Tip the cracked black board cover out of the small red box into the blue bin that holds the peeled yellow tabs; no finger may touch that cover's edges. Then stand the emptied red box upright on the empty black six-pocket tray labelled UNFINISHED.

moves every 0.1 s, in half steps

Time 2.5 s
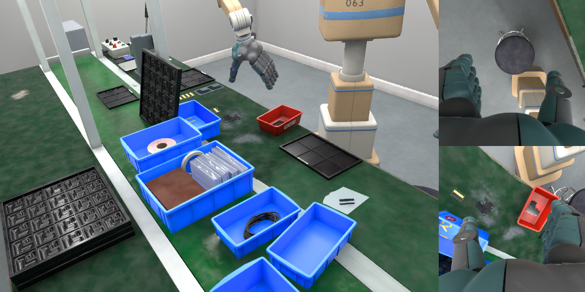C533 R525649607515598516590494457156t500404681i543593684m514593684r486593684l457593684e506565678 L696665497500600500401500511157t500597680i543407683m514407683r486407683l457407683e714608578

R513554499500514503500
R517550489499516504500
R520546483499516504500
R524544479499516504500
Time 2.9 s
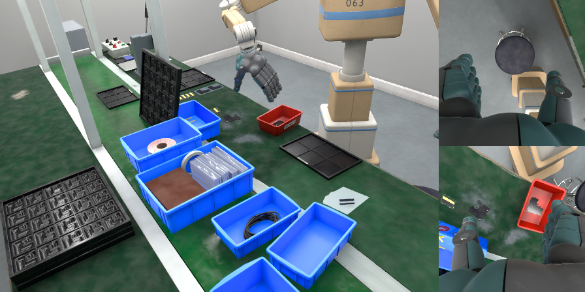C533 R529661604514598514584495447156t500404681i543593684m514593684r486593684l457593684e511589678 L696665497500600500401500511157t500597680i543407683m514407683r486407683l457407683e714608578

R526542475499518504500
R530538473499516504500
R533534473499514504500
R534530475500514503500
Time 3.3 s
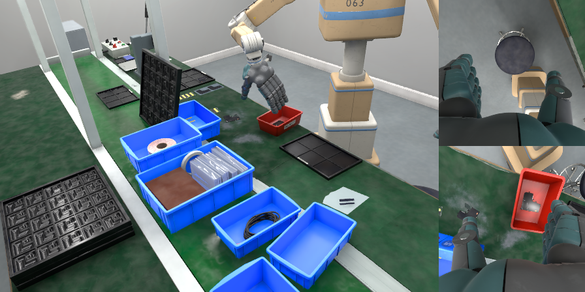C533 R535670597513598512577498436156t500404681i543593684m514593684r486593684l457593684e520607673 L696665497500600500401500511157t500597680i543407683m514407683r486407683l457407683e714608578

R533526476500514503500
R533522479500514503500
R533518482500512503500
R531514483500510500500
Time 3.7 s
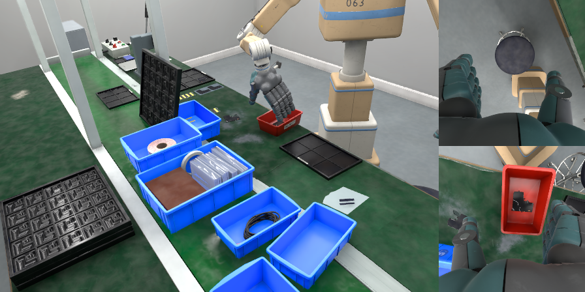C533 R542675592513598512570499429156t500404681i543593684m514593684r486593684l457593684e529619668 L696665497500600500401500511157t500597680i543407683m514407683r486407683l457407683e714608578

R528512486500508500500
R524508487500506500500
R520506492501506501500
R516504493
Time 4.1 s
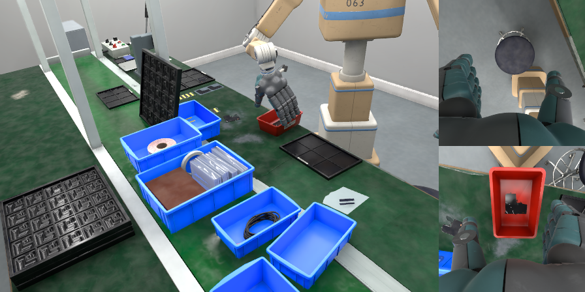C533 R547678589513598512567500425156t500404681i543593684m514593684r486593684l457593684e535625664 L696665497500600500401500511157t500597680i543407683m514407683r486407683l457407683e714608578

R511500497499502501500
R506496500
hold
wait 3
R503494503
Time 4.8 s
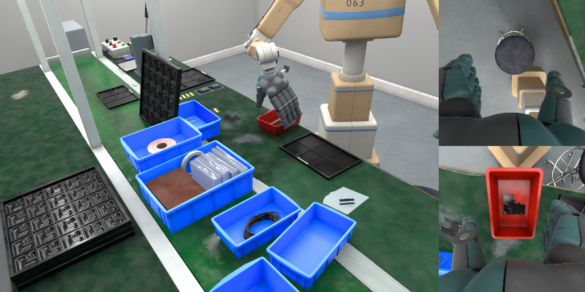C533 R547678589513599511566500425156t500404681i543593684m514593684r486593684l457593684e537626664 L696665497500600500401500511157t500597680i543407683m514407683r486407683l457407683e714608578

R504492504
hold
hold
hold
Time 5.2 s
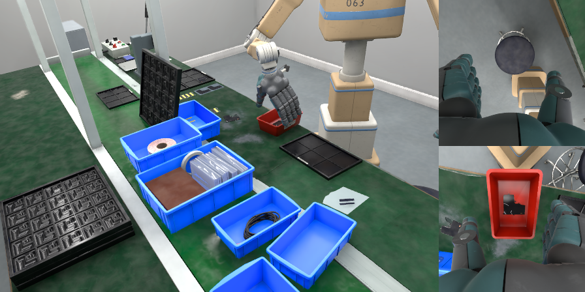C533 R548678589513599511566500425156t500404681i543593684m514593684r486593684l457593684e537626664 L696665497500600500401500511157t500597680i543407683m514407683r486407683l457407683e714608578

R503506500t500504500i500496500m500496500r500496500l500496500
R504516496t500510500i500490500m500490500r500490500l500490500
R507526496501500499500t500511500i500488500m500488500r500488500l500488500
R507532499t500510499i500489499m500489499r500489499l500489499
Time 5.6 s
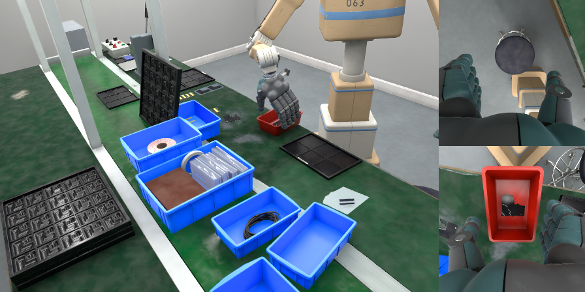C533 R548683588514598512566500425144t500413681i543583684m514583684r486583684l457583684e539628663 L696665497500600500401500511157t500597680i543407683m514407683r486407683l457407683e714608578

R507534501t500509499i500489500m500489500r500489500l500489500
R504532504t500510499i500489500m500489500r500489500l500489500
R504522504t500510499i500488500m500488500r500488500l500488500
R504512504t500511500i500489500m500489500r500489500l500489500
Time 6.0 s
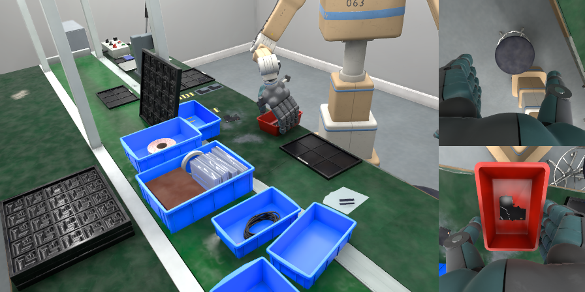C533 R549689588514598512566500425120t500424681i543569684m514569684r486569684l457569684e544631663 L696665497500600500401500511157t500597680i543407683m514407683r486407683l457407683e714608578

R503504503t500511500i500489500m500489500r500489500l500489500
Rt500511500i500495500m500495500r500495500l500495500
Rt500499500i500502500m500501500r500501500l500495500
Rt500505501i500498500m500498500r500498500l500498500
Rt500511501i500495500m500495500r500495500l500495500
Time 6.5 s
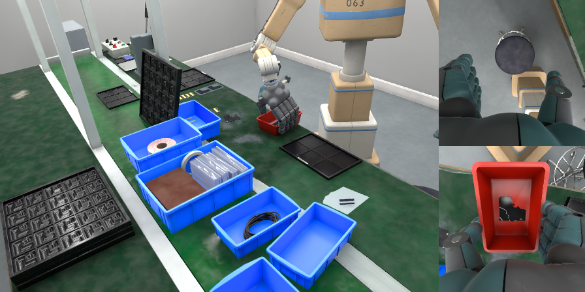C533 R549690589514598512566500425111t500428680i543565683m514565683r486565683l457565683e544631664 L696665497500600500401500511157t500597680i543407683m514407683r486407683l457407683e714608578

Rt500517501i500493500m500493500r500493500l500493500
hold
Rt500517501i500492500m500492500r500492500l500492500
Rt500516501
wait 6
R501494501
R501486501
R501474501
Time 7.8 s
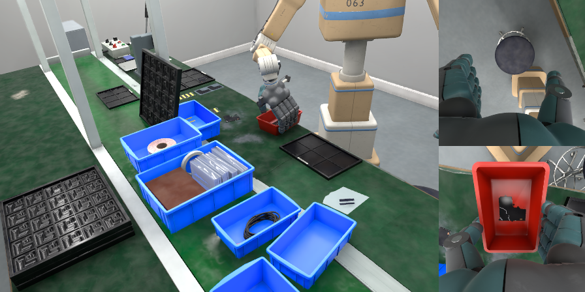C533 R549688589513598512566500425109t500429680i543564683m514564683r486564683l457564683e544631664 L696665497500600500401500511157t500597680i543407683m514407683r486407683l457407683e714608578

R499460501
R497452503
R492454503
R492466503
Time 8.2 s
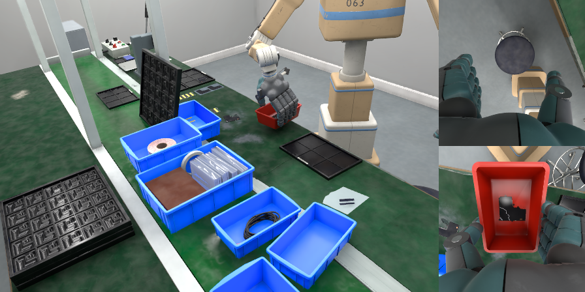C533 R548680589513598512566500425109t500429680i543564683m514564683r486564683l457564683e539627664 L696665497500600501401500511157t500597680i543407683m514407683r486407683l457407683e714608578

R496480501
hold
hold
R503496503
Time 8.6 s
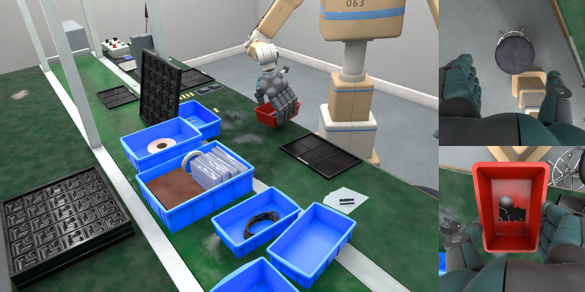C533 R547679589513598512566500425109t500429680i543564683m514564683r486564683l457564683e537626663 L696665497500600500401500511157t500597680i543407683m514407683r486407683l457407683e714608578

R500494503499500501500
R487490496490496501500
R472486486480490503500
R455478477472484506500
